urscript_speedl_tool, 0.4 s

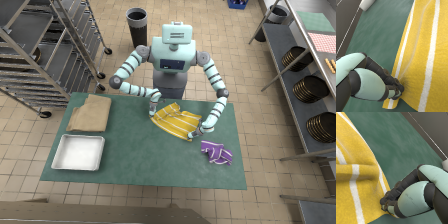R -50 1134 498, -1 100 -3, -29 -3 -96, 0, tips 11 35 104, 17 37 104, 4 38 105. L 243 1134 325, -3 100 -2, 92 3 40, 0, tips 11 -38 104, 18 -39 104, 3 -37 105. Base. Camera 1147, 6 90 43, 100 -7 0

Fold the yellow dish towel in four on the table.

speedl(in_tool([0.002, 0.005, -0.072, -0.01, 0.02, -0.08]), a=5) # right
rq_move(255) # right
set_thumb([0.000, 0.000, 0.000]) # right
set_index([0.000, 0.000, 0.000]) # right
set_middle([0.000, 0.000, 0.000]) # right
speedl(in_tool([0.013, -0.003, -0.073, 0.02, 0.02, -0.02]), a=5) # left
rq_move(255) # left
set_thumb([0.000, 0.000, 0.000]) # left
set_index([0.000, 0.000, 0.000]) # left
set_middle([0.000, 0.000, 0.000]) # left
set_base([0.000, 0.000, 0.000])
